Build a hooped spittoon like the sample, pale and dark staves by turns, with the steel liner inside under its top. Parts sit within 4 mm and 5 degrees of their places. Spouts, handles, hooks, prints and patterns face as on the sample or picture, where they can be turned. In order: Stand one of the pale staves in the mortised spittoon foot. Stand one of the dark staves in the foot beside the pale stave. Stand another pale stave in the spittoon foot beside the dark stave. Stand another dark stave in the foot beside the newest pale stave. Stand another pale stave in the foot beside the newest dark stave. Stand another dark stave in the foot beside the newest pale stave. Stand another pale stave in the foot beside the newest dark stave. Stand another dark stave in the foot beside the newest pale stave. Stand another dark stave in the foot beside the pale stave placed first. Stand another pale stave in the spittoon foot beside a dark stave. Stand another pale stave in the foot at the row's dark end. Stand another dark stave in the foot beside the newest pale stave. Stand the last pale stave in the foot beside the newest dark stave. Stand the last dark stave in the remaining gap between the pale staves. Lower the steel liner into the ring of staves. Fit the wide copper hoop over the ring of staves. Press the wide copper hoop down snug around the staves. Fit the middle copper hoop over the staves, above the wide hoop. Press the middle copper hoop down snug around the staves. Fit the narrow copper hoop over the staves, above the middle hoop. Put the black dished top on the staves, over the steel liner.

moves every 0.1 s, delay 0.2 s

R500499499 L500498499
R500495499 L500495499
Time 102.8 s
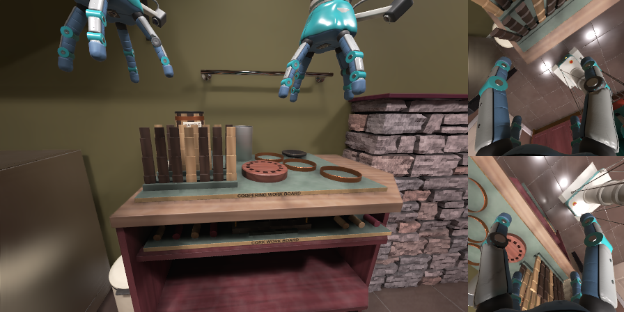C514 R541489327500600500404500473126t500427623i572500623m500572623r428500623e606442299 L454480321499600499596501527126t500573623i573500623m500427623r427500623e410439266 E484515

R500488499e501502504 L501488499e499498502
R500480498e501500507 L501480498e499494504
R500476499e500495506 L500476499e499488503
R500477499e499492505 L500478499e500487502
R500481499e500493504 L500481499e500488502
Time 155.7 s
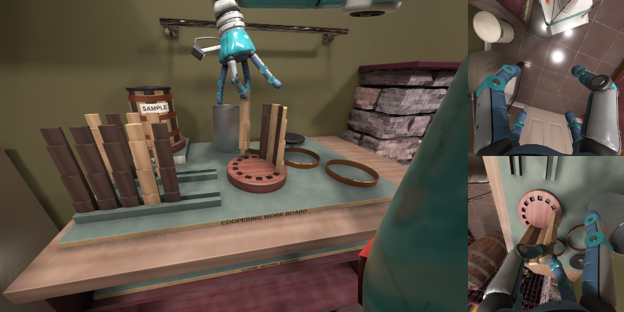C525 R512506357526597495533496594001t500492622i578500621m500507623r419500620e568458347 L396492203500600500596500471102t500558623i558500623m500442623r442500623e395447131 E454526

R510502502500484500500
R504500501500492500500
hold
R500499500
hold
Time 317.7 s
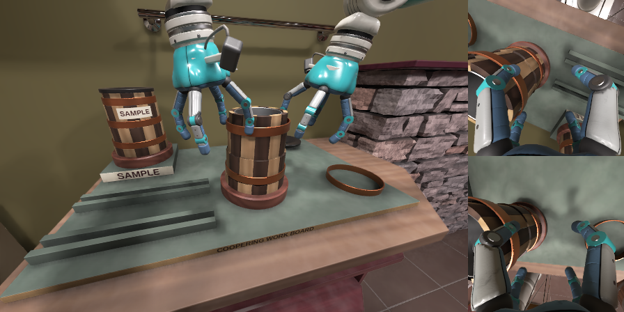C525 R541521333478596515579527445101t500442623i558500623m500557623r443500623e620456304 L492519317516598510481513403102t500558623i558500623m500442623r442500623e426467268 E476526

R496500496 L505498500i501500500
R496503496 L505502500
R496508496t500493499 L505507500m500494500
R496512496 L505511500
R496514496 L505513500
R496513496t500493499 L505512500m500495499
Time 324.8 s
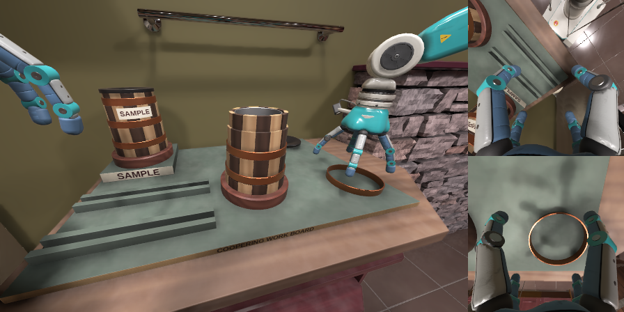C525 R576543337498600501583502444126t500424621i576500621m500577621r423500621e628460296 L441507279505599509534507406102t500558623i557500623m500443624r442500623e376454233 E476526

R505502500 L451482462496483501500e480487439
L451482462496483501500e486487436
R500499499 L452483463497484501500e492490436
L455484465497485500500e497492438
L462486470497487500500
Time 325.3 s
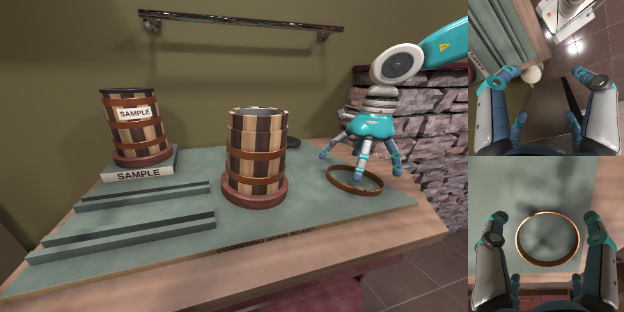C525 R579545338500600500582500443126t500424621i576500621m500577621r423500621e628460296 L414498258501600504562503422102t500558623i557500623m500443624r442500623e366447199 E476526

L469488476498489500500
L477491482499492501500
L483493487499494501500
L487495490499496500500
L491496493499497500500
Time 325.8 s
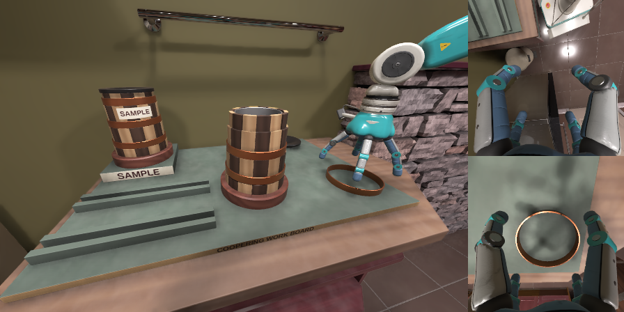C525 R579545338500600500582500443126t500424621i576500621m500577621r423500621e628460296 L397493245500600501576501436102t500558623i557500623m500443624r442500623e367445179 E476526

L495497496
hold
hold
hold
R502504498
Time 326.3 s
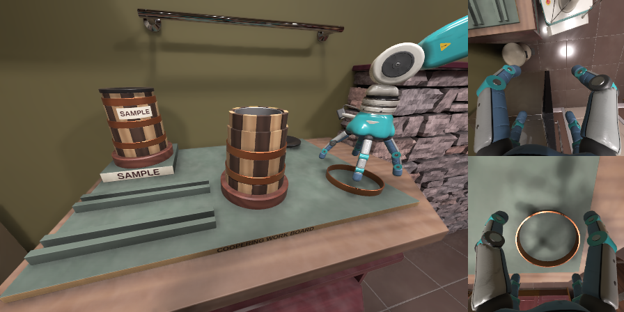C525 R579545338500600500582500443126t500424621i576500621m500577621r423500621e628460296 L394491243500600500579500438102t500558623i557500623m500443624r442500623e368445176 E476526

R503510497e498499502 L501499499
R503516497e497503504
R502518498t500504503i496500502m500494502r506500502
R502518498t500512503i488500502m500487502r514500502
R501513499
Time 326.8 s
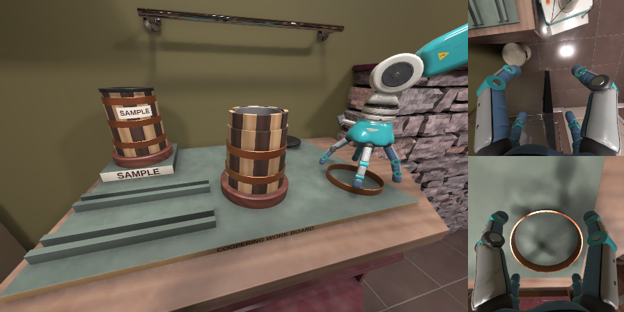C525 R580552336500600500582500443126t500425621i576500621m500576622r424500621e627461297 L394491243500600500579500438102t500558623i557500623m500443624r442500623e368445176 E476526

R500506499t500508500i488500500m500488500r512500500
Rt500496500i498500501m500499501r502500501
Rt500503503i484500504m500484504r516500504
R500500500t500515505i468500504m500469503r532500503
Rt500524504i456500500m500457499r543500499
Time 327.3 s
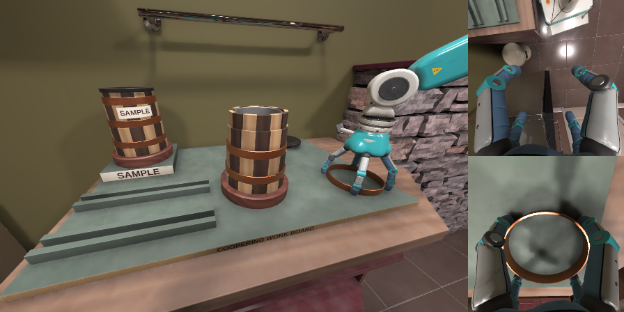C525 R580555336500600500582500443121t500431624i567500623m500566623r434500623e627463298 L394491243500600500579500438102t500558623i557500623m500443624r442500623e368445176 E476526

R500500500
R500494500
R499484500m500458499r542500499
R495470500
R488459498 L500499499
R476450497
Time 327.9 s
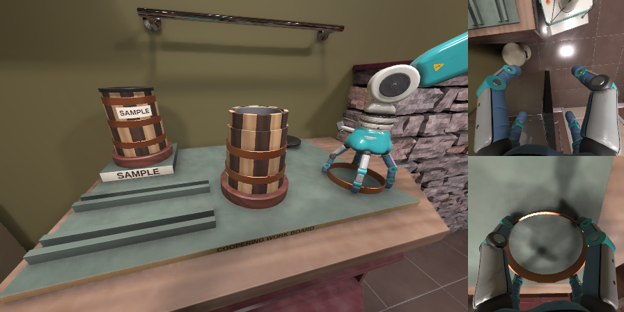C525 R580551336500600500582500443117t500433625i565500624m500564624r436500624e627460296 L394491243500600500579500438102t500558623i557500623m500443624r442500623e368445176 E476526

R466445496
R460444496500499500500
R457445495
R456448495
R455452495e471490524
